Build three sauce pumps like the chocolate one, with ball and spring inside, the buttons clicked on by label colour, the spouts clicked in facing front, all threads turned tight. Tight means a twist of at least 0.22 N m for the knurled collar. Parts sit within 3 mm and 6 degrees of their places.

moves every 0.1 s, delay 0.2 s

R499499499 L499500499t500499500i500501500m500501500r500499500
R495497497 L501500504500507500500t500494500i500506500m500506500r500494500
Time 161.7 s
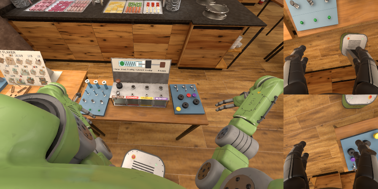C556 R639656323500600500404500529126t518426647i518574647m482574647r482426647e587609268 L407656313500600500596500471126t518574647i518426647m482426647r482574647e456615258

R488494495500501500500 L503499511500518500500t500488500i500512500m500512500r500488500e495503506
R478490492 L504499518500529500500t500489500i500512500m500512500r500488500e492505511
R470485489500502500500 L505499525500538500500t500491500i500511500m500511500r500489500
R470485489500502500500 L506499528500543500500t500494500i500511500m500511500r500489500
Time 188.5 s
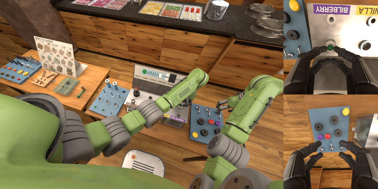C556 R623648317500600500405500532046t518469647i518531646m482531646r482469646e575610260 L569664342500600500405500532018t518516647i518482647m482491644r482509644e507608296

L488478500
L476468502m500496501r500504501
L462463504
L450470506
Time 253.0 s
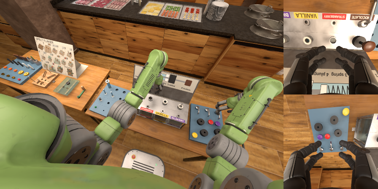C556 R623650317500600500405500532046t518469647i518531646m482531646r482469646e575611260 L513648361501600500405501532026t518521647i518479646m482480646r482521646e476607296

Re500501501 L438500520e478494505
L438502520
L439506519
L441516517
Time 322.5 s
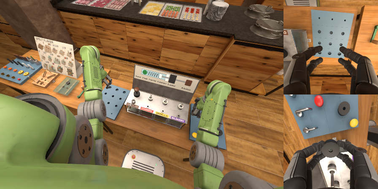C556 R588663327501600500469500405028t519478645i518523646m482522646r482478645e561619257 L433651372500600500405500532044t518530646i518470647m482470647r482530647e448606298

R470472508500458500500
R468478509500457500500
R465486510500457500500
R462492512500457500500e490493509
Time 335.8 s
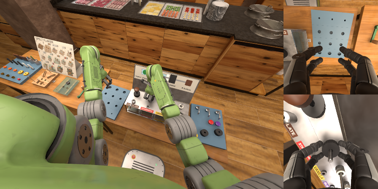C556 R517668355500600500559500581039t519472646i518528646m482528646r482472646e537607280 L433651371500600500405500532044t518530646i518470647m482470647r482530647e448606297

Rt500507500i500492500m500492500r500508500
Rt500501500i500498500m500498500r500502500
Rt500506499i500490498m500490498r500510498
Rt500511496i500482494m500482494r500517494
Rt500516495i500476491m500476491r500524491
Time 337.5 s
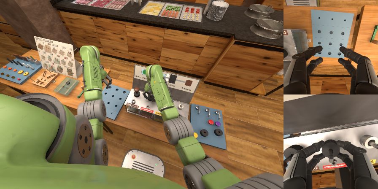C556 R517668355500600500578500438028t519478646i518522646m482522646r482478646e537614280 L433651371500600500405500532044t518530646i518470647m482470647r482530647e448606297

R501499498500555500500
R501499498500555500500
R501500499500555500500
R501500498500555500500
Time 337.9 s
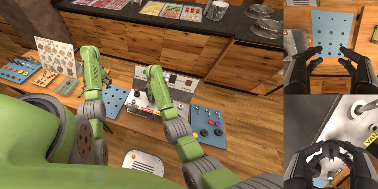C556 R517668355500600500506500400028t519478646i518522646m482522646r482478646e537617281 L433651371500600500405500532044t518530646i518470647m482470647r482530647e448606297

R501499498500555500500
R501500498500555500500
R501500498500555500500
R501500498500555501500
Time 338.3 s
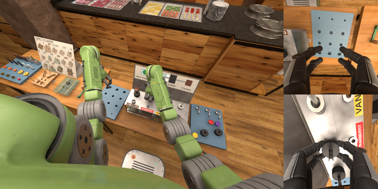C556 R517668355500600500429500429028t519478646i518522646m482522646r482478646e537620281 L433651371500600500405500532044t518530646i518470647m482470647r482530647e448606297

R501500498500555501500
R500500498500555500500
R500500498500556500500
R500500498500555500500
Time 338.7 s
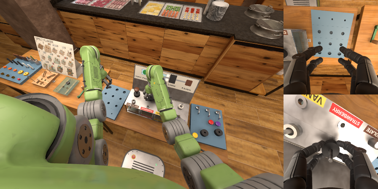C556 R517668355500600500400500505028t519478646i518522646m482522646r482478646e537622281 L433651371500600500405500532044t518530646i518470647m482470647r482530647e448606297

R501500498500555500500
R500500498500555501500
R500500498500555501500
R500500498500555500500
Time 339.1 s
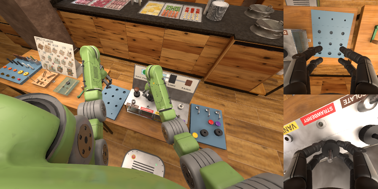C556 R517668355500600500437500578028t519478646i518522646m482522646r482478646e536623282 L433651371500600500405500532044t518530646i518470647m482470647r482530647e448606297

R500500498500555500500
R500500498500552500500
R500500498500546500500e500498500 Le500501502
R500500498501532500500e500498500 Le500497501
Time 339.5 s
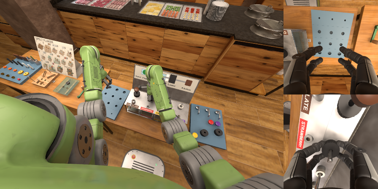C556 R517668355500600500515500599028t519478646i518522646m482522646r482478646e536624282 L433651371500600500405500532044t518530646i518470647m482470647r482530647e448606297

R500500498501518500500
R500500498500508500500
hold
hold
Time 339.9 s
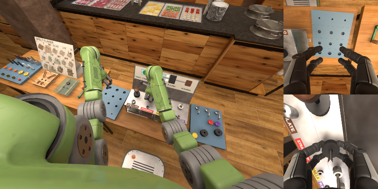C556 R517669355500600500554500584028t519478646i518522646m482522646r482478646e536625282 L433652371500600500405500532044t518530646i518470647m482470647r482530647e448606297

Rt499510496i501483494m501483494r501516494
Rt500504499i500494499m500494499r500506499
Rt500499500i500501500m500501500r500499500
Rt500499500i500501500m500501500r500499500
Rt500498500i500501500m500501500r500498500
R501500499500496500500t500498500i500501500m500501500r500498500
R501500499500481500500t500497500i500501500m500501500r500498500
R500499499500466501500t500499500i500501500m500501500
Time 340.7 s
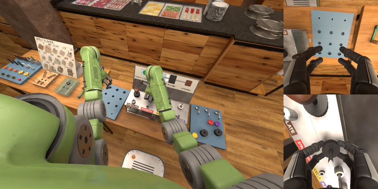C556 R517669355500600500555500584033t519476646i518525646m482525646r482476646e536625282 L433652371500600500405500532044t518530646i518470647m482470647r482530647e448606297

R500498498500454501500
R501498498501448500500
R501499499501445500500
R501499499500445500500
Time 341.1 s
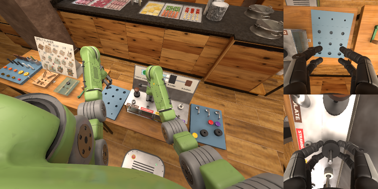C556 R517669354500600500502500600036t519474646i518526646m482526646r482474646e537624282 L433652371500600500405500532044t518530646i518470647m482470647r482530647e448606297

R501499499500445500500
R501500499500445500500i500501500m500501500
R501499499500445500500t500499500r500499500
R500499498500445500500
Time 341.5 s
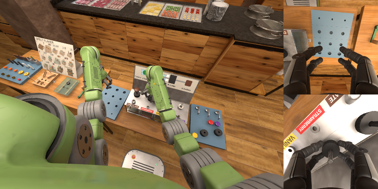C556 R517669355500600500427500568036t519474646i518526646m482526646r482474646e537623282 L433652371500600500405500532044t518530646i518470647m482470647r482530647e448606297

R500499498500445500500i500501500m500501500
R501499499501445500500r500499500
R501499499501444500500t499499501
R501500498500445500500
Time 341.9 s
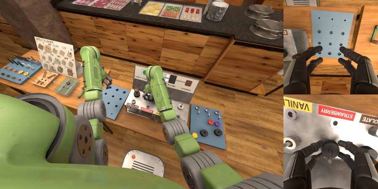C556 R517669355500600500400500492038t519473646i518527646m482527646r482473646e537621281 L433652371500600500405500532044t518530646i518470647m482470647r482530647e448606297

R501499499500445500500
R501499499500445500500
R500499498500445500500
R500499498501445500500r500499501
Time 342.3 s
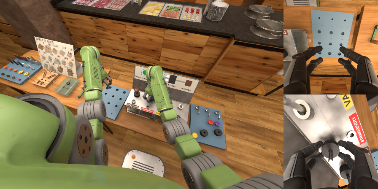C556 R517669355500600500440500420039t518472647i518527646m482527646r482473646e537619281 L433652371500600500405500532044t518530646i518470647m482470647r482530647e448606297

R501499499501445500500
R501500499500445500500
R501499499500445500500
R501499499501445500500
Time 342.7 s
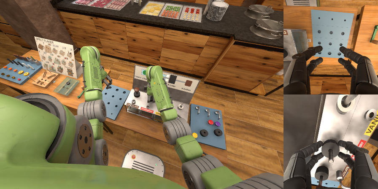C556 R517669355500600500519500402039t518472647i518527646m482527646r482472647e537617281 L433652371500600500405500532044t518530646i518470647m482470647r482530647e448606297

R501499498501445500500
R500499498500445500500
R500499499500445500500
R501500499500445500500
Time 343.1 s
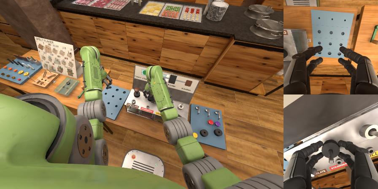C556 R517669355500600500586500449039t518472647i518527646m482527646r482472647e537614280 L433652371500600500405500532044t518530646i518470647m482470647r482530647e448606297

R501499498500445500500
R501499498500445500500
R501499499501448500500
R501499499501454500500
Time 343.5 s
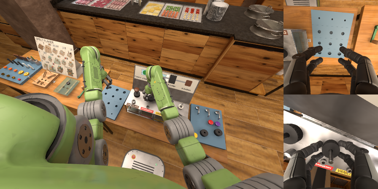C556 R517669355500600500596500529039t518472647i518527646m482527646r482472647e537611280 L433652371500600500405500532044t518530646i518470647m482470647r482530647e448606297

R500499498500468500500
R500499498500482500500
R501499499500493500500
hold
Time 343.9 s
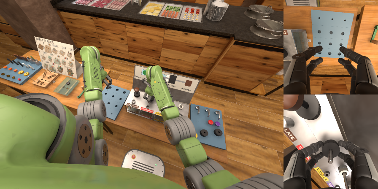C556 R517669355500600500563500578039t518472647i518527646m482527646r482472647e537609280 L433652371500600500405500532044t518530646i518470647m482470647r482530647e448606297

R501499499500500500500
hold
Rt500503500i500498500m500498500r500504500
Rt500505500i500495500m500495500r500506500
Rt500505500
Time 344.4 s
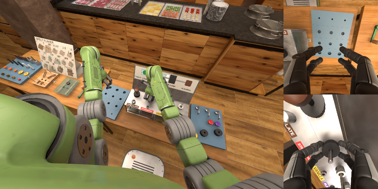C556 R517669355500600500560500580038t518473647i518527646m482527646r482472647e537609280 L433652371500600500405500532044t518530646i518470647m482470647r482530647e448606297

Rt500505500i500495500m500495500r500506500
Rt500501500i500499500m500499500r500503500
Rt500508497i500490497m500490497r500510496
Rt500514494i500481493m500480493r500519492
Rt500519493i500474490m500474490r500525490
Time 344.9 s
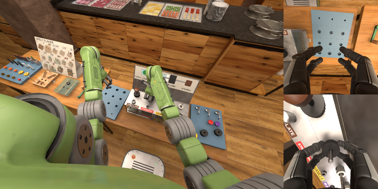C556 R517669355500600500560500580032t518476647i518524647m482525647r482477647e537609280 L433652371500600500405500532044t518530646i518470647m482470647r482530647e448606297

R501499499500503500500
R501499499500518500500t500517494i500476491
R500499499500534501500
R500499499500546501500
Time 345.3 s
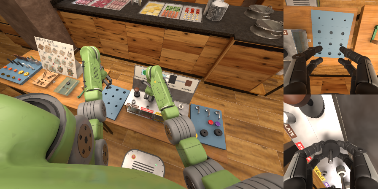C556 R517669355500600500569500572028t519478646i518522646m482523646r482479646e537610280 L433652371500600500405500532044t518530646i518470647m482470647r482530647e448606297

R501499499500552500500
R501499499500554500500
R501499499500555500500
R501499499500555500500
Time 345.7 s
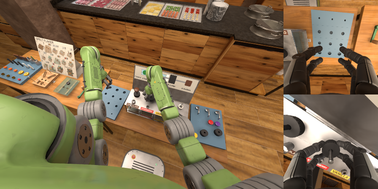C556 R517669355500600500600500506028t519478646i518522646m482523646r482479646e537613280 L433652371500600500405500532044t518530646i518470647m482470647r482530647e448606297

R501499498500555500500
R501499498500555500500
R501499498500556500500
R501499498500555500500
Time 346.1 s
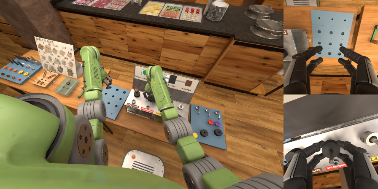C556 R517669355500600500571500429028t519478646i518522646m482522646r482479646e537616280 L433652371500600500405500532044t518530646i518470647m482470647r482530647e448606297

R501499498500555500500
R501499498500555500500
R501499498500555500500
R501499498500556500500
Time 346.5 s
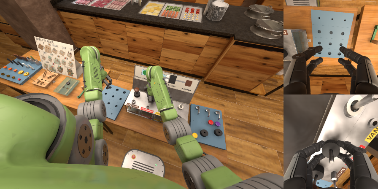C556 R517669355500600500495500400028t519478646i518522646m482522646r482479646e537618280 L433652371500600500405500532044t518530646i518470647m482470647r482530647e448606297

R500499498500555500500
R500499498500555500500
R500499498500555500500
R500499498500555500500
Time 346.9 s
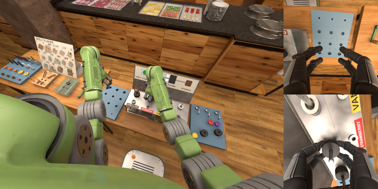C556 R517669355500600500422500437028t519478646i518522646m482522646r482479646e537621281 L433652371500600500405500532044t518530646i518470647m482470647r482530647e448606297

R500499498500555500500
R500499498500555500500
R500499498500555501500
R500499498500555501500
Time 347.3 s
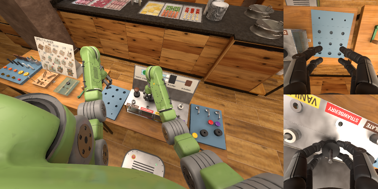C556 R517669355501600500401500516028t519478646i518522646m482522646r482479646e536623281 L433652371500600500405500532044t518530646i518470647m482470647r482530647e448606297

R500499498500555500500
R500499498500555500500
R500499498500555500500
R500499498500555500500
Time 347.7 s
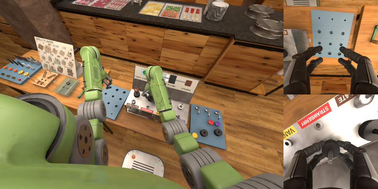C556 R517670355500600500446500584028t519478646i518522646m482523646r482479646e536624282 L433652371500600500405500532044t518530646i518470647m482470647r482530647e448606297

R500499498500555501500
R500499498500552501500
R500499499500546500500
R500499499500532500500
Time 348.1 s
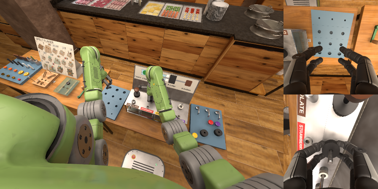C556 R517670354500600500524500597028t519478646i518522646m482523646r482479646e536625282 L433652371500600500405500532044t518530646i518470647m482470647r482530647e448606297

R500498499501518500500
R500498499501508500500
Ri501477491m501476491r501523491
Ri501477491m501476491r501523491
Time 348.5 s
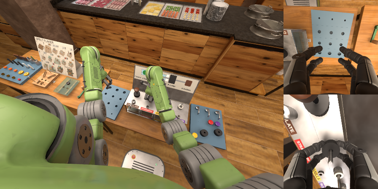C556 R517670355500600500555500584028t519478646i518522646m482523646r482479646e536626282 L433652371500600500405500532044t518530646i518470647m482470647r482530647e448606297

Ri501477491m501476491r501523491
Rt499513496i501482494m501482494r501518494
Rt500504498i500494498m500494498r500506498
Rt500499500i500501500m500501500r500499500
Rt500499500i500501500m500501500r500499500
Rt500499500i500501500m500501500r500499500
Rt500498500i500502500m500502500r500498500
R501499499500497500500t500497500i500503500m500503500r500497500
R501499498500483500500
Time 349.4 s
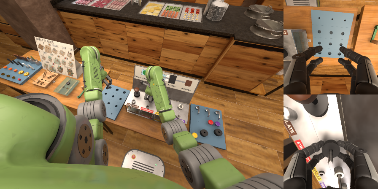C556 R517669355500600500555500584034t519475646i518525646m482526647r482476647e536625282 L433652371500600500405500532044t518530646i518470647m482470647r482530647e448606297

R501500498500468500500i500501500m500501500
R501500498500457500500r500498500
R501500498500451500500i500501500
R501499499500448500500
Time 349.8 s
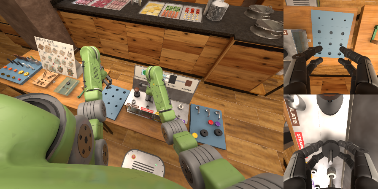C556 R517670355500600500515500599038t519473647i518527646m482528647r482474647e537625282 L433652371500600500405500532044t518530646i518470647m482470647r482530647e448606297

R501499499500448500500r500499500
R501499499500452500500t500499500
R500499499500458500500
R500499498500471500500
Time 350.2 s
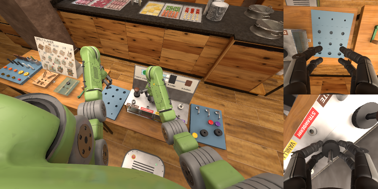C556 R517669355500600500442500581039t519473647i518528646m482528647r482472647e537624282 L433652371500600500405500532044t518530646i518470647m482470647r482530647e448606297

R501499498500484500500
R501499499500493500500
hold
hold
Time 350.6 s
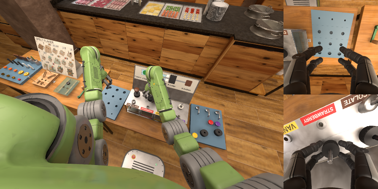C556 R517669355500600500420500560040t519472647i518528646m482528647r482472647e537624282 L433652371500600500405500532044t518530646i518470647m482470647r482530647e448606297

hold
Rt500506500i500495500m500495500r500505500
Rt500510500i500490500
Rt500505500i500495500m500495500r500505500
Rt500499500i500495500m500499500r500501500
Rt500506497i500492497m500490497r500509497
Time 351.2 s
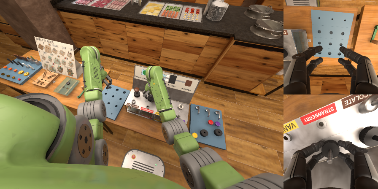C556 R517669355500600500420500561030t519477647i518523647m482525647r482475647e537623282 L433652371500600500405500532044t518530646i518470647m482470647r482530647e448606297

Rt500514495i500483493m500481493r500519493
Ri500483494
hold
R501499498500506500500m500483495
R501499498500517500500
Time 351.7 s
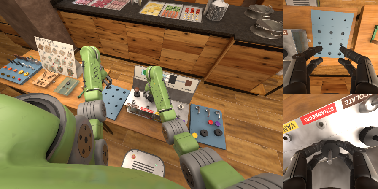C556 R517670355500600500421500561026t519478646i518521646m482523646r482477646e537624282 L433652371500600500405500532044t518530646i518470647m482470647r482530647e448606297

R501499498500526500500
R501499498500533500500
R501499498500536500500
R501499498500536500500t499513496i500481493m500480493r500519494
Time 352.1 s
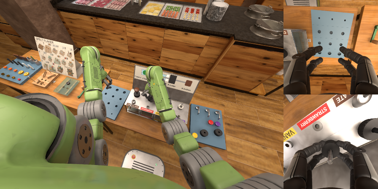C556 R517670355500600500441500581026t519479646i518521646m482523646r482478646e537624282 L433652371500600500405500532044t518530646i518470647m482470647r482530647e448606297

R501499498500534500500t499514495i500479492m500478492r500521492
R501499498501533500500t499516494i500477490m500475490r500523491
R501499499500526500500
R501499499500516500500i500477491
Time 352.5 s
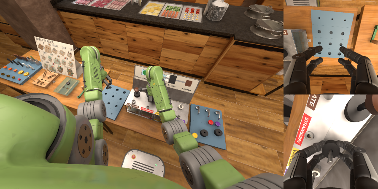C556 R517670354500600500490500600026t519479646i518521646m482523646r482479646e537625281 L433652371500600500405500532044t518530646i518470647m482470647r482530647e448606297

R501498498500509500500
hold
hold
hold
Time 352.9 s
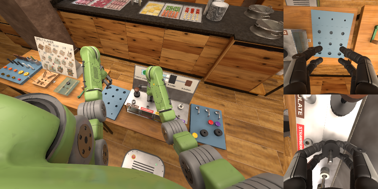C556 R517670355500600500510500599025t519479646i518521646m482523646r482479646e537625282 L433652371500600500405500532044t518530646i518470647m482470647r482530647e448606297

Rt500512496i500483494m500481494r500517494
Rt500504499i500494499m500493499r500506499
Rt500499500i500501500m500501500r500499500
R501499499t500499500i500501500r500499500
Rt500498500i500502500m500501500r500498500
R501498498500500500500t500498500i500502500m500502500r500498500
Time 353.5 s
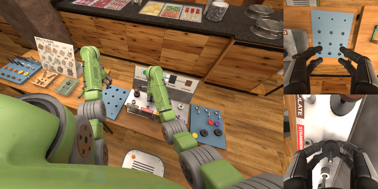C556 R517670355500600500511500599029t519477646i518523646m482525646r482477646e537625282 L433652371500600500405500532044t518530646i518470647m482470647r482530647e448606297

R501491498500491500500t500494500i500506500m500505500r500494500
R501481499500481500500t500493500i500508500m500508500r500492500
R500471499500470500500i500507500m500506500r500494500
R501466498500464500500i500503500m500502500
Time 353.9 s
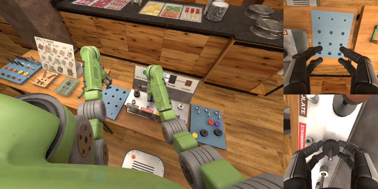C556 R517666355500600500496500600040t519472646i518528646m482529647r482472646e536624282 L433652371500600500405500532044t518530646i518470647m482470647r482530647e448606297

R504468497500468500500
R511475495500475500500
R526486490500476500500
R541495485500474500500
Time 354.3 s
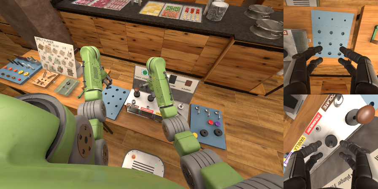C556 R519653354500600500452499588046t519469646i518531646m482531647r482469646e537617283 L433652371500600500405500532044t518530646i518470647m482470647r482530647e448606297

R552499482500471500500
R558500480499468499500
R559500479499467499500
R559500479500467499500
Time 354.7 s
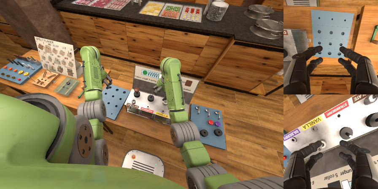C556 R539651347500600501419499559046t519469646i518531646m482531647r482469646e546616275 L433652371500600500405500532044t518530646i518470647m482470647r482530647e448606297

R559500480500467499500
R558500480499467499500
R559501480499466499500
R559503480500466499500
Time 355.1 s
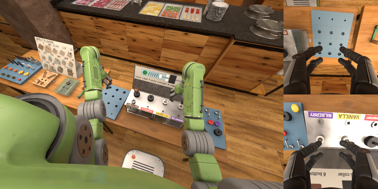C556 R565651339500600500401500513046t519469646i518531646m482531647r482469646e555614266 L433652372500600500405500532044t518530646i518470647m482470647r482530647e448606298

R557512480500466499500
R553523481500466499500
R549532484500466499500
R546537485500466499500
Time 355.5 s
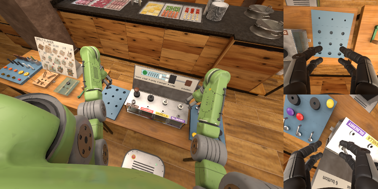C556 R589657330499600500408500462046t519469646i518531646m482531647r482469646e562614261 L433652372500600500405500532044t518530646i518470647m482470647r482530647e448606298

R544540486500467499500
R544540486500467499500
R544539485501467499500
R541537486501470499500
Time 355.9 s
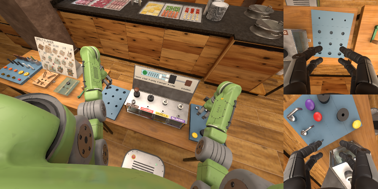C556 R609674324499600499438499422046t519469646i518531646m482531647r482469646e569618259 L433652372500600500405500532044t518530646i518470647m482470647r482530647e448606297

R533530489501476499500
R523521492501482499500
R513512495501489499500
R506506497500495499500
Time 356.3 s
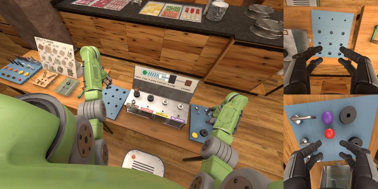C556 R624687319499600500471500404046t519469646i518531646m482531647r482469646e575620260 L433652372500600500405500532044t518530646i518470647m482470647r482530647e447606297

R502501499500498499500
hold
hold
hold
